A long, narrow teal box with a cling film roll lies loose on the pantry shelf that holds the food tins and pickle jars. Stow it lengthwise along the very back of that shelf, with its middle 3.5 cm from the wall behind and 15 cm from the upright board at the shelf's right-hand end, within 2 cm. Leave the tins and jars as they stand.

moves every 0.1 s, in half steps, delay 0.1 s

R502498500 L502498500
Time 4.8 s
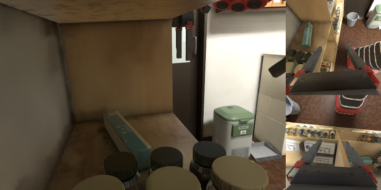C517 R536516417500600500517500401080e571454451 L563514327465568564591509541080e636476282

R502504500 L502504500
R502518500e500520498 L502518500e498518500
R502536500e500538500 L502536500e500536500
R504552502e500552500 L502550500e500552500
R502554502e500556500 L502554500e500556500
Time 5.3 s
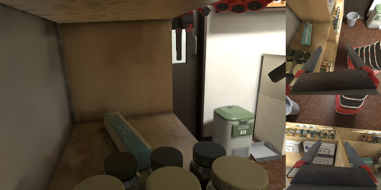C517 R536519417500600500517500401080e571457450 L563517327465568564591509541080e636478282

R502548500e498552500 L502548500e498554500
R502532500e498540500 L502534500e498540498
hold
hold
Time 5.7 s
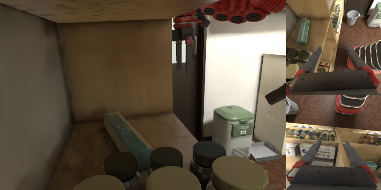C517 R536528417500600500517500401080e571466450 L563526327465568564591508541080e636488282

hold
hold
hold
R505504495502492502500
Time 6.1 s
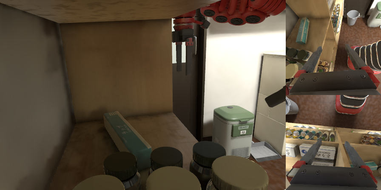C517 R536529417500600500517500401080e571467451 L563527327465568564591509541080e636488282

R508510487502480504500
R516522472503460506500e506526481
R521530460505444509500e513540473
R523536446509432511500e516542464
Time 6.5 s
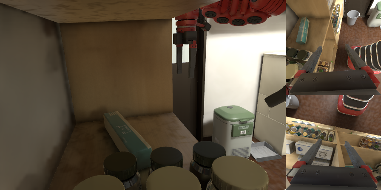C517 R538531414498600501531502405080e572468449 L563527327465568564591508541080e636488282

R521536442510426513500e517542458
R518536438510424513500e513536455
R516536437511424511500e512536453
R507532440513426512500e509528455
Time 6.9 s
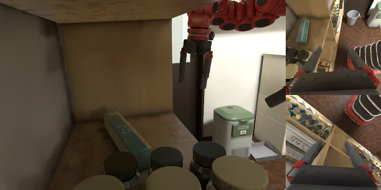C517 R541538404489599505568511428080e575475442 L563527327465568564591508541080e636488282

R503530442514426514500e509526455
R495524443516426516500e508522455
R489520444518426516500e508526455
R480516447520426517500e508530455
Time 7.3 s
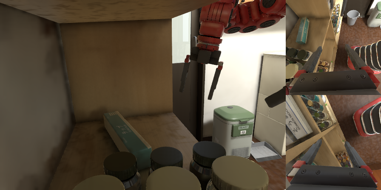C517 R541544393478597507591523466080e576480434 L563527327465568564591508541080e636488282

R476516451522428519500e509532457
R468512452522428521500e509524463
R461508453524430521500e508522467
R455506454525430523500e508524469
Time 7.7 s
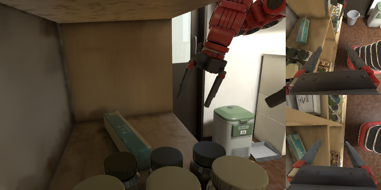C517 R536547385465593507593534511080e577485426 L563527327465568564591508541080e636488282

R453506456525430523500e509530473
R451504458527430525500e513530477
R446502459527430525500e510530481
R443502459527432525500e510530485
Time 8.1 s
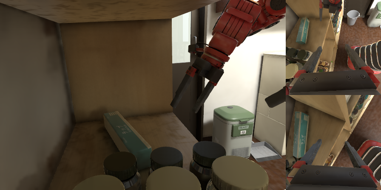C517 R528548377450587504574540554080e579490421 L563527327465568564591508541080e636488282

R441502459527432525500e503524490
R438502460529432528500e499520494
R436502462529432530500e496518500
R436504462529432530500e494518501
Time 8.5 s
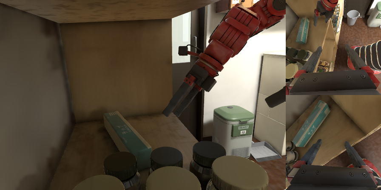C517 R517549369438579495539536585080e579494418 L563527327465568564591508541080e636488282

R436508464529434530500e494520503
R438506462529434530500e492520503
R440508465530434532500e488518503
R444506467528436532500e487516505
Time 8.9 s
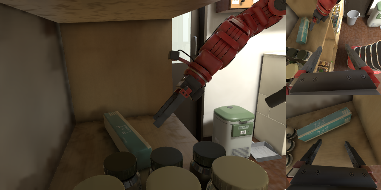C517 R506551362430569482497522598080e578497418 L563527327465568564591509541080e636488282

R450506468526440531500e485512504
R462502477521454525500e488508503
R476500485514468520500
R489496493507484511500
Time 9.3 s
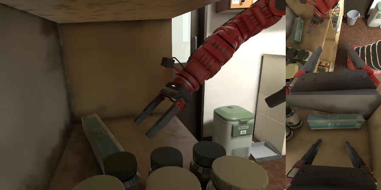C517 R497553357427561469463503593080e575499418 L563527327465568564591508541080e636488282

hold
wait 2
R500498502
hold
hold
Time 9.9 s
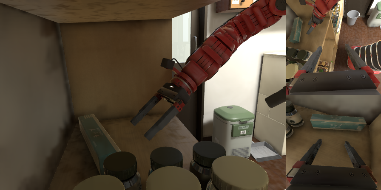C517 R496553356427559467458500591080e575499418 L563527327465568564591508541080e636488282

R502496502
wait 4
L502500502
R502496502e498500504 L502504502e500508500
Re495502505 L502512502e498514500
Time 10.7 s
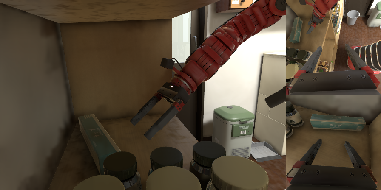C517 R496553356427559467458500591080e575499418 L563527327465568564591508541080e636488282

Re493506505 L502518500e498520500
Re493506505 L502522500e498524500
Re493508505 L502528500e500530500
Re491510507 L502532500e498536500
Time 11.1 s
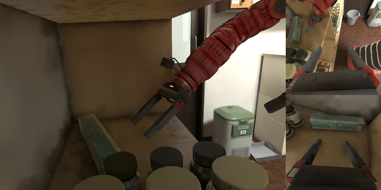C517 R496553357427560467459500591080e574500419 L563530327465568564591508541080e636491282

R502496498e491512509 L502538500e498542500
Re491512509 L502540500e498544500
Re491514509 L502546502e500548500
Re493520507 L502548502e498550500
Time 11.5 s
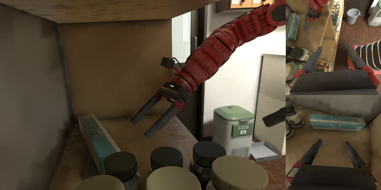C517 R496552356427559467459500591080e573502421 L563537327465568564591508541080e636498282

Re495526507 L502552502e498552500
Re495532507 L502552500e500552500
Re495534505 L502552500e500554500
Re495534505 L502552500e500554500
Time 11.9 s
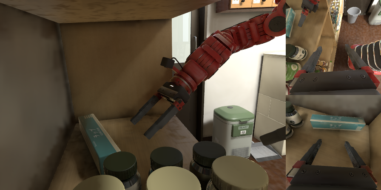C517 R496552356427560467459500591080e572506422 L563546327465568564591508541080e636507282

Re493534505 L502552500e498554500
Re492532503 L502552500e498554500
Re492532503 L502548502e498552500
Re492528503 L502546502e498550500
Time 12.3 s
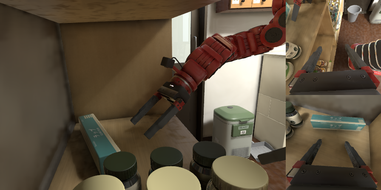C517 R496552356427559467459500591080e571512423 L563556327465568564591508541080e636516282

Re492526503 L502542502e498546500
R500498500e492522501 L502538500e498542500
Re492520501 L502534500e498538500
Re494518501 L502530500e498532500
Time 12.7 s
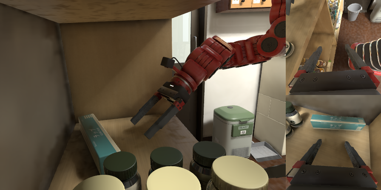C517 R496552356427559467458500591080e569516423 L563563327465568564591508541080e636525282

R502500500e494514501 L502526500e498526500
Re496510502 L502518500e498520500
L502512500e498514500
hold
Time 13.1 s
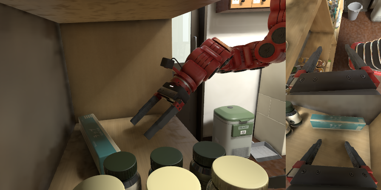C517 R496553356427559467458500591080e568519423 L563568327465568564591508541080e636530282

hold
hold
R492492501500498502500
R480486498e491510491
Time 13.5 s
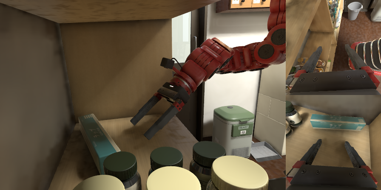C517 R496553356427559467458500591080e568519423 L563569327465568564591508541080e636531282

R460474495498496504500e482516484
R447466492498494504500e475526473 L500500502
R436458492497494506500e469516470
R431456492497494506500e464504467
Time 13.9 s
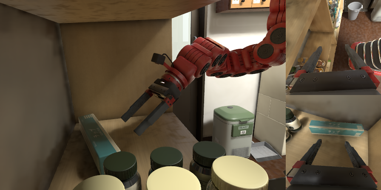C517 R489548355427558464456500590080e565521421 L563569327465568564591508541080e636531282

R427462483 L502498500
R426472475497496506500
R423484471
R423494467
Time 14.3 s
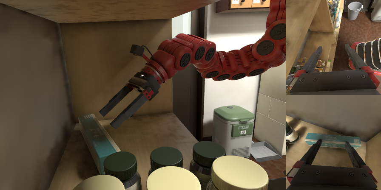C517 R476543352427556461453501588080e559521414 L563569327465568564591509541080e636531282

R424496463
R434504464
R456516477
R483526492
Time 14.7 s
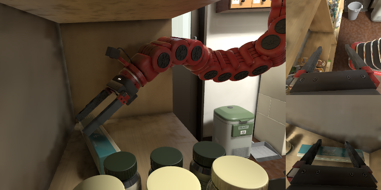C517 R462543345427556460452501588080e552519402 L563569327465568564591508541080e636531282

R513522512502508504500
R534510520500512502500
R549502528500516500500
R550502532500518498500
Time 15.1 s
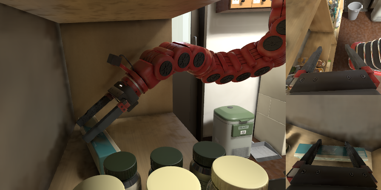C517 R465547346425555463456500590080e554521401 L563569327465568564591508541080e636531282

R541500527500516498500
R528500519500512498500
R513492512
R507482507
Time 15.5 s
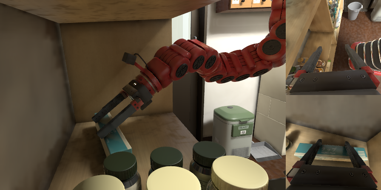C517 R471547350422555470464500593080e558522405 L563569327465568564591508541080e636531282

R521472511500502498500
R542468517500500498500e507492525
R566478524500500496500
R577490529500500496500
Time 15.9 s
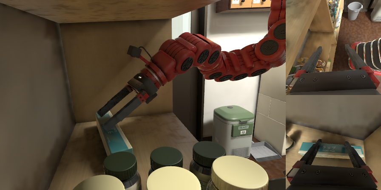C517 R476543352422556471465500594080e558520408 L563569327465568564591508541080e636531282

R581506532501500494500
R575516529
R550536520
R527556509
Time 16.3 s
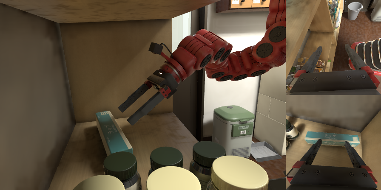C517 R489543357423557472465500594080e564522416 L563569327465568564591508541080e636531282

R507560505
R502544504502500498500
R502520500
hold
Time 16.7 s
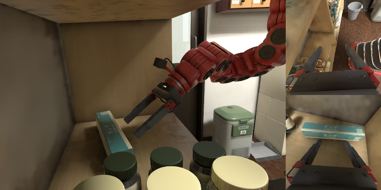C517 R491553358424558472465500594080e568526418 L563569327465568564591508541080e636531282

R504500502
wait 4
R502498500
hold
hold
R496498498
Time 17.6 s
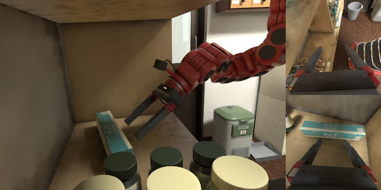C517 R491553358424559472465500594080e568526418 L563569327465568564591508541080e636531282

R489502495498498502500
R477504491
R465508490498502504500
R456504485500514504500
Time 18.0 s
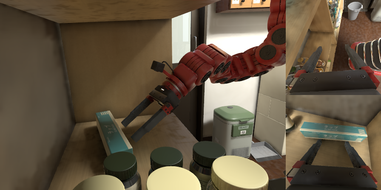C517 R488554357424558471464500593080e567527417 L563569327465568564591508541080e636531282

R453498476499528506500
R447496475499540506500
R441492473497542508500
R436496482499530506500
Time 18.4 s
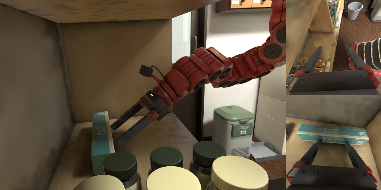C517 R479555353419556483479500598080e564528406 L563569327465568564591508541080e636531282

R433496490499516506500
R440494497499500506500
R450496498499490508500
R468494500499490506500
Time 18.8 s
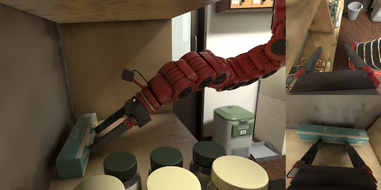C517 R467555351416554490488500599080e561527392 L563569327465568564591508541080e636531282

R480494502500492504500
R492496501
hold
hold
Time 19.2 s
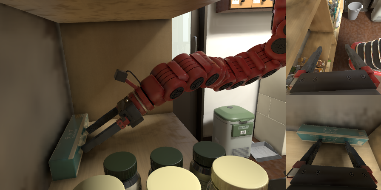C517 R464555350416552486483500599080e559527393 L563569327465568564591508541080e636531282

hold
R512496503
R527494507
R553488510500500498500
R577484515500500496500
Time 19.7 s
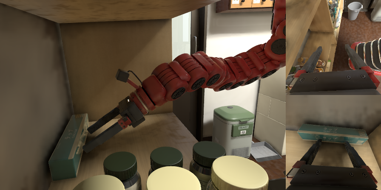C517 R465554351416552486483500599080e560527394 L563570327465568564591508541080e636531282

R595478517501500492500
R605478519501500490500e529498544
R603474516501500490500
R597478516501500488500
